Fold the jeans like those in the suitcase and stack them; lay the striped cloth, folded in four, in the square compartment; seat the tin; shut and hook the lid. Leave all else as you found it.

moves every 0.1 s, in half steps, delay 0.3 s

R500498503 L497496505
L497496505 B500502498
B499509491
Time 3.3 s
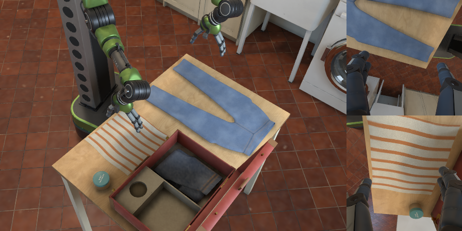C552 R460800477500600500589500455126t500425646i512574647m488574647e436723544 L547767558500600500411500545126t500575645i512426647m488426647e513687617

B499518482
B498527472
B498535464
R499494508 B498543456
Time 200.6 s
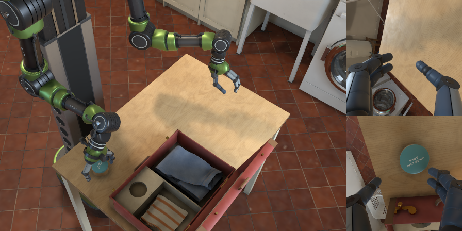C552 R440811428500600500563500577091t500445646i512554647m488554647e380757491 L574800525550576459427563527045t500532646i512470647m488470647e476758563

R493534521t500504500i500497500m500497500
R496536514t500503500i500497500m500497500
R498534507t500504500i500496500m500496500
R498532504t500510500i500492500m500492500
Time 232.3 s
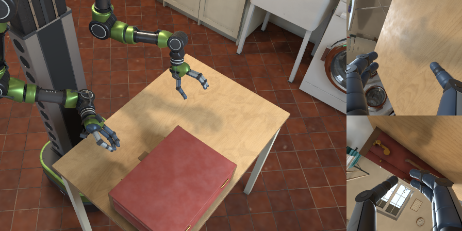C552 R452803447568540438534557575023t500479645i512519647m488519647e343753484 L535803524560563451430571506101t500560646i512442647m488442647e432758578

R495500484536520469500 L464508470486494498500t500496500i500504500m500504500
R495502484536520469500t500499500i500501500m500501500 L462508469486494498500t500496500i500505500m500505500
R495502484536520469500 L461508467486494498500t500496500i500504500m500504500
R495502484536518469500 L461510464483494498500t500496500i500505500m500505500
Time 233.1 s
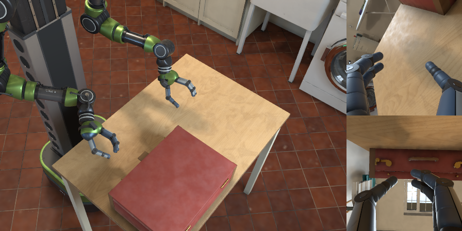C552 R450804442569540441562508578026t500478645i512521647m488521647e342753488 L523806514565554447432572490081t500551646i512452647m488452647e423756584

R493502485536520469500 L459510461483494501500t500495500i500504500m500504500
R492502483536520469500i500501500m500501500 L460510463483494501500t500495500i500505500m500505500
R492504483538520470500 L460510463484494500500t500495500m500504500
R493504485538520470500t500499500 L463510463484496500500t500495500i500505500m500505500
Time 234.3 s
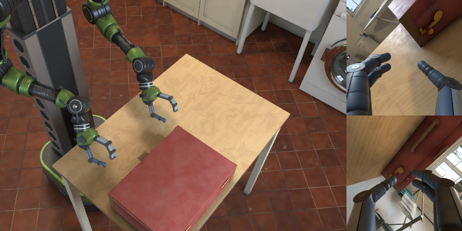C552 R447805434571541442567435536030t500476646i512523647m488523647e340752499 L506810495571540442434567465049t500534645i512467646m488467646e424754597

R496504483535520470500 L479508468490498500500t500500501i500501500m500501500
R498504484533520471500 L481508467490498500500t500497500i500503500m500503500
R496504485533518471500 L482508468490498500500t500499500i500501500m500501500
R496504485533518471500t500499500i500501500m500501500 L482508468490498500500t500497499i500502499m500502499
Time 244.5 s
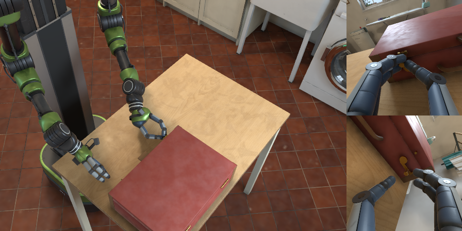C552 R446812420573533440491418444034t500474646i512525647m488525647e358754512 L499806465575524439434533432000t500509644i512495646m488488648e439758587

Lm500511495
hold
Li500499501
hold
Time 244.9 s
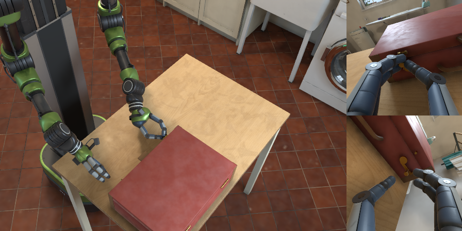C552 R446812420573533440491418444034t500474646i512525647m488525647e358754512 L499806465575524439434533432000t500508644i512495646m488488648e439758587

L499500498t500497499m500509497
R500500500 Lt500499500i500499500m500503499
R500502497m500499500 Lt500501500m500499500
R503504495 Lt500502500i500498500m500498500
R504506492502500499500t500501500i500499500 Lt500500499i500500499m500501500
R507506489502502496500 Lt500501500i500498500m500500499
R507508487503502495500 L498500501t500505500i500493500m500496499
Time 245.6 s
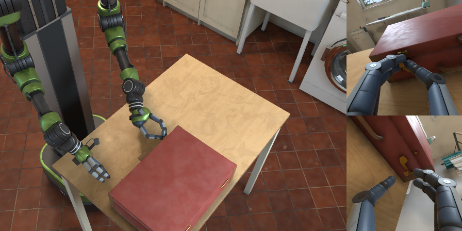C552 R446812420573533440491418444034t500474646i512525647m488525647e358754512 L499806465575524439434533433001t500509645i512495645m488487648e439758587

R509510485505504493500 L494500505t500509501i500486502m500493499
R509510485507504492500t500501500i500499500m500499500 L490500510t500504501i500489502m500497499
R509510485508504491500 L484498518503502500500t500506500i500489501m500497499
R509510485510504490500i500498500 L480496526507502499500t500505501i500495501m500499500
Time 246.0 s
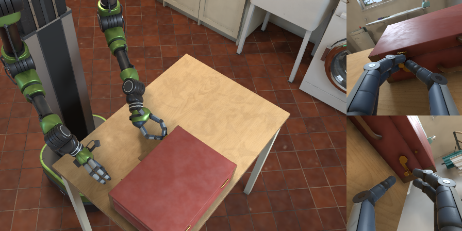C552 R447813419573532440489419443032t500475646i512524647m488524647e359755511 L499806465575524439434533433005t500511644i512493645m488484647e439758586

R509510485513506487500i500499500m500499500 L477494539516504498500t500506500i500496500m500497500
R509510485514506489500t500501500 L480490549526508494500t500505500i500498500m500497500
R507510487516506488500 L483488559536510494500t500505500i500496500m500495500
R507508487513506487500 L487486564542512492500i500497500m500497500
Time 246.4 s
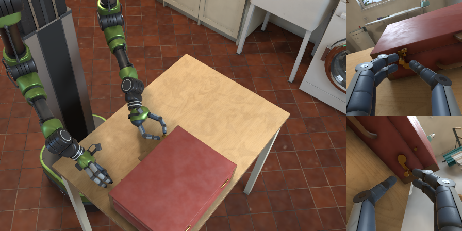C552 R449815416574531440484422440031t500476646i512523647m488523647e361756508 L497806467575525438433534434022t500519645i512480646m488480646e438757589

R505508491513506487500 L491486563542512492500t500505500i500495500m500495500
R505506491511506488500i500499500m500499500 L493488559538512493500i500497500m500497500
R505504493509504493500 L493490546530510496500t500503500i500497500m500497500
R503502495506502495500 L495492532520506497500
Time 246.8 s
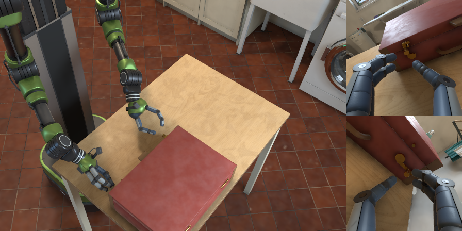C552 R450817414574531440477428434029t500477646i512523647m488523647e364757505 L494805475572533439431547444032t500525645i512476647m488476646e435755596

L497494518513504497500
L497498510
hold
hold
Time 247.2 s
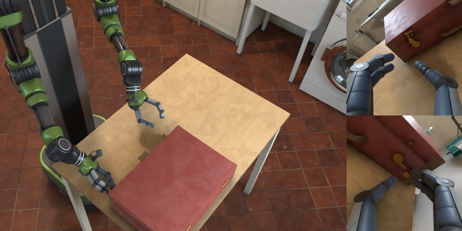C552 R451817412574530440472433431028t500477646i512522647m488522647e365757503 L493803483570542442430558458039t500529645i512473647m488473647e432754601

hold
R503498498t500502499i500498499m500498499
R509500493t500505499i500495499m500496499
R514500489500502500500t500501500i500499500m500499500
R516500488t500503499i500497499m500498499
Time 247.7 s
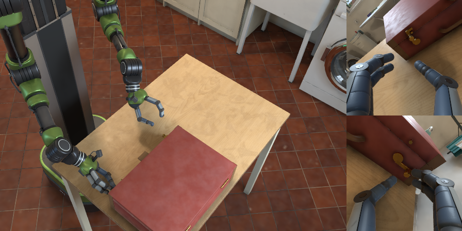C552 R451818412574531440471434431028t500477646i512522647m488522647e365757503 L493803484570543443430560460039t500529645i512472647m488472647e432754601

R513498490t500502501i500498501m500498501
R508498494t500501500i500499500m500499500
Rt500504499i500497499m500497499
Rt500501500i500499500m500499500
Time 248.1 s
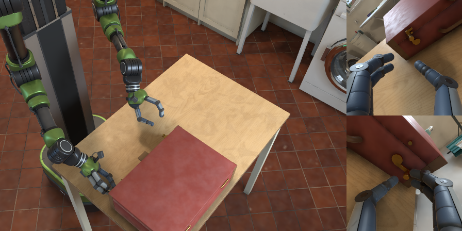C552 R453818410573531439471434431023t500480645i512519646m488520646e366757501 L493803484570543443430560460039t500529645i512472647m488472647e432754601

Rt500503499i500497499m500498499
Rt500503501i500497501m500497501
Ri500496501
Rt500503501i500496501m500497501
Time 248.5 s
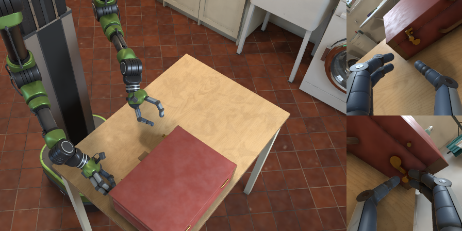C552 R454818410573531439471434431017t500483645i512516646m488517646e367758500 L493803484570543443430560460039t500529645i512472647m488472647e432754601

Rt500504500i500495500m500495500
Rt500505500i500494500m500495500
Rt500505500i500499499m500495500
Rt500499500i500500499m500495500
Rm500495500
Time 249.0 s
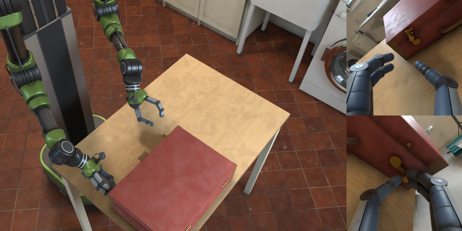C552 R454818410573531439471434431009t500487645i512512647m488513647e367758500 L493803484570543443430560460039t500529645i512472647m488472647e432754601

Rt500503499i500497499m500499499
Rt500507498i500495498m500498498
Ri500495498m500498498
Ri500495498
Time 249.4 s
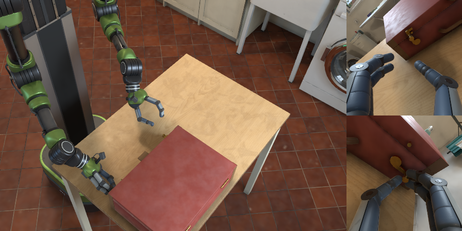C552 R454818410573531439471434431004t500488646i512512647m488508647e367758500 L493803484570543443430560460039t500529645i512472647m488472647e432754601

hold
Ri500494498
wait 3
R498496501502500496500
R498492501503500495500t500506498
R498490501505502493500
R498486501507502492500
R498484501508502491500
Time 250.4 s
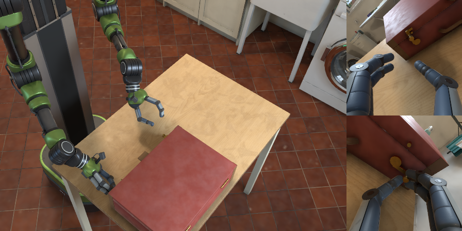C552 R454818410574530439470434431003t500490646i512511647m488507646e367758500 L493803484570543443430560460039t500529645i512472647m488472647e432754601

R498484501508504491500
R500484503508504491500
R500484503507504489500
R501482504508504488500
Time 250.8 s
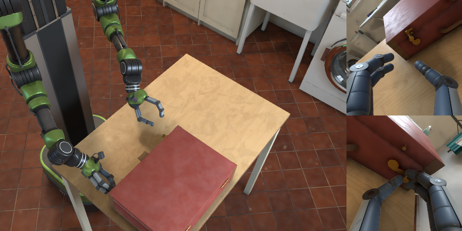C552 R454816409574530440467438429002t500490646i512511647m488508646e367758500 L493803484570543443430560460039t500529645i512472647m488472647e432754601

R501482504508504488500
R502482506510504490500
R502484506508504491500
R503484508508502491500
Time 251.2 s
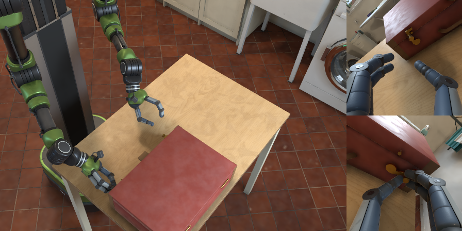C552 R454814410574528439462444427002t500490646i512509646m488509646e367758501 L493803484570543443430560460039t500529645i512472647m488472647e432754601

R505486509507502489500m500495498
R505486509508502488500t500506497m500493498
R505486509508504488500t500507497
R506488511508504491500t500506497
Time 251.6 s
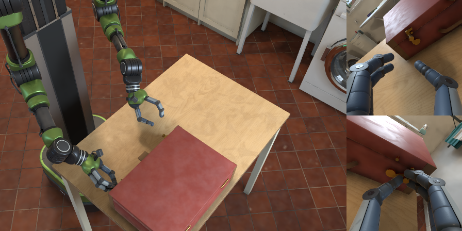C552 R455811411574527439458449425002t500490646i512508646m488511647e366757502 L493803484570543443430560460039t500529645i512472647m488472647e432754601

R507488509508504491500
R506490511508502491500
R506492511508502491500
R506492511507502492500
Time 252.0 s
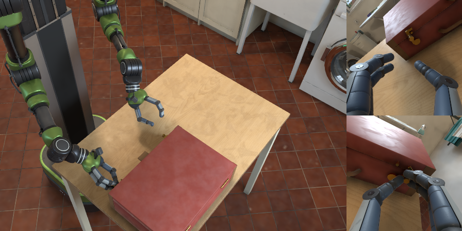C552 R456809412575526439453455424001t500491645i512507645m488512647e366757503 L493803484570543443430560460039t500529645i512472647m488472647e432754601

R507494509507502492500
R506494511505502493500
R505496509505502493500
R505496509505502493500
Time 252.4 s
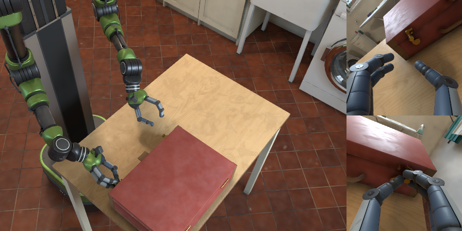C552 R457808413575525439450461423000t500492644i512506645m488512648e365757503 L493803484570543443430560460039t500529645i512472647m488472647e432754601

R506498508
R505498506503500495500
R503498508
hold
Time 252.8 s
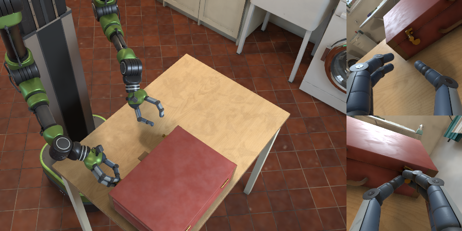C552 R458807414575524438448465422000t500493644i512505645m488513648e365757503 L493803484570543443430560460039t500529645i512472647m488472647e432754601

R502500506
R504500505
hold
R502500506
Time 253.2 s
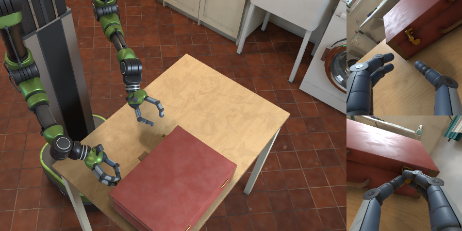C552 R458807415575523439447466422000t500493644i512505644m488513648e364757503 L493803484570543443430560460039t500529645i512472647m488472647e432754601

hold
hold
hold
R501500502
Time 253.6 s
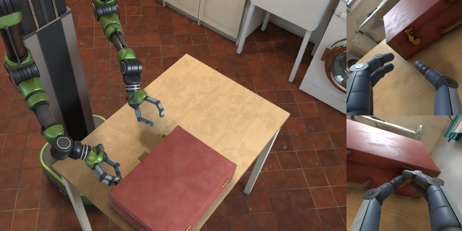C552 R459807415575523439447466422000t500493644i512505644m488514648e364757503 L493803484570543443430560460039t500529645i512472647m488472647e432754601

hold
hold
hold
R498498501
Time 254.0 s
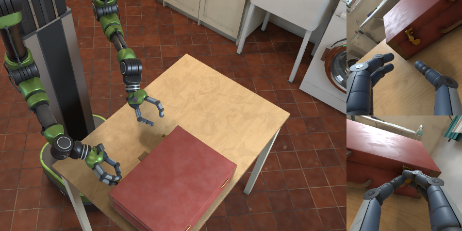C552 R459807415576523439447467422000t500493644i512505644m488513648e364757504 L493803484570543443430560460039t500529645i512472647m488472647e432754601

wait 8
Rt500502500i500502501m500492497
Rt500498501i500505502m500495498
Rt500494501i500508502m500499498
Rt500493501i500509502m500500498
Rt500494501i500510503
Rt500498500i500510503m500497498
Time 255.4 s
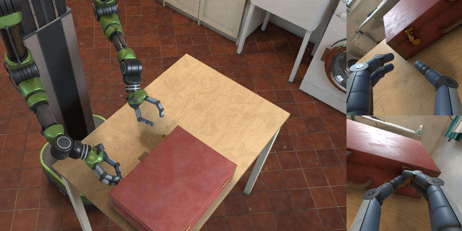C552 R459807416576524439447467422000t500492645i512505644m488514648e364757504 L493803484570543443430560460039t500529645i512472647m488472647e432754601

R500500500t500496500i500514503m500500498
R500502500i500512502
Ri500510501
Rt500498500i500508501m500501500
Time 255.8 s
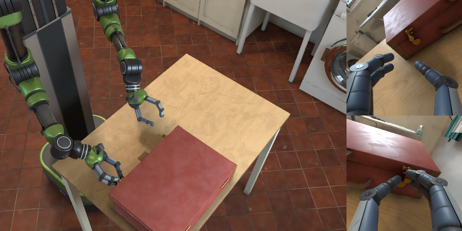C552 R459807416576523439447467422012t500486645i512513646m488516647e364757504 L493803484570543443430560460039t500529645i512472647m488472647e432754601

Rt500497500i500508501m500503500
hold
R496500501i500499500m500502501
R491500507t500499500i500495499
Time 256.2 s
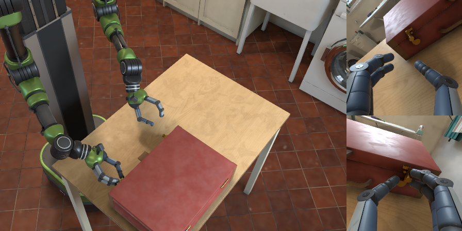C552 R459807416576523439447467422020t500482645i512521647m488517646e364757504 L493803484570543443430560460039t500529645i512472647m488472647e432754601

R484498515500500503500t500499500
R479496522498500507500t500498500i500498499m500501500
R478492530494496515500t500497500i500501500m500502500
R478488540489494524500t500499500i500500501m500501500
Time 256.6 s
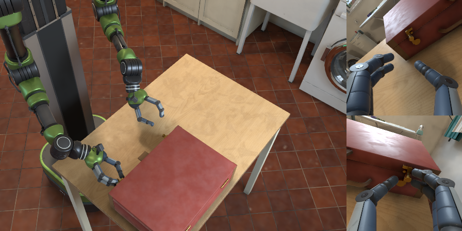C552 R458807416576524439447467422024t500480645i512522647m488520647e364757504 L493803484570543443430560460039t500529645i512472647m488472647e432754601

R482482548485490532500t500496500i500504500m500505500
R483480552483488539500t500499500i500501500m500501500
R484478551481486543500t500494500i500506500m500506500
R486478550481484543500t500498500i500501500m500501500
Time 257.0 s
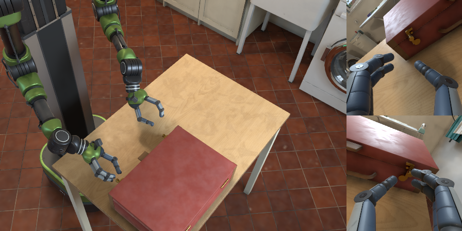C552 R455806421574528440452459422027t500477646i512522647m488521647e361756508 L493803484570543443430560460039t500529645i512472647m488472647e432754601

R486478544481484541500t500494500i500506500m500506500
R490480539483486537500t500499500i500501500m500501500
R491484530487488528500t500496500i500505500m500505500
R493488523491492520500
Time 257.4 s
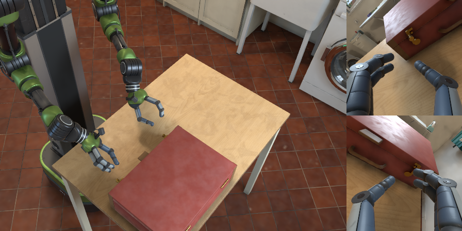C552 R453803429571539442470442424035t500473646i512525647m488525647e354753512 L493803484570543443430560460039t500529645i512472647m488472647e432754601

R494492515496494514500
hold
hold
hold
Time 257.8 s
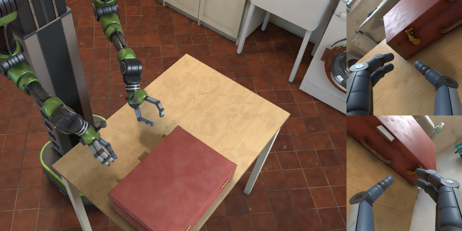C552 R451801434568546443485433427044t500469646i512530647m488530647e350752512 L493803484570543443430560460039t500529645i512472647m488472647e432754601

hold
hold
hold
R501500502
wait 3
R498492504498500501500t500498500i500502500m500502500 L498490507t500503500i500498500m500498500
R497482510498498501500t500496500i500504500m500504500 L496480514503502500500t500504500i500496500m500496500
